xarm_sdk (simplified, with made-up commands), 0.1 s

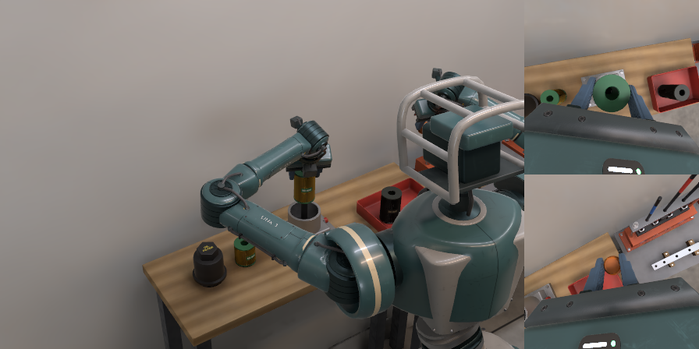R 579 -316 224, 51 -9 -86, -16 -99 1, 26. L 536 76 214, 47 -14 -87, -29 -96 0, 55. Base. Camera -859 783 1404, 73 -31 -61, -41 -91 -3
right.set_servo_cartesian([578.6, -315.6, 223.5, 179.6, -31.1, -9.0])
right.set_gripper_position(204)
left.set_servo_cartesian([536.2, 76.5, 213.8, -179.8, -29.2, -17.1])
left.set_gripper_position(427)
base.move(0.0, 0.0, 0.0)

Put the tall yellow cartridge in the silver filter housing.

right.set_servo_cartesian([578.7, -315.6, 223.4, 179.6, -31.1, -8.9])
right.set_gripper_position(1)
left.set_servo_cartesian([536.4, 77.2, 209.3, -179.6, -28.9, -17.2])
left.set_gripper_position(379)
base.move(-0.1, 0.0, 0.0)
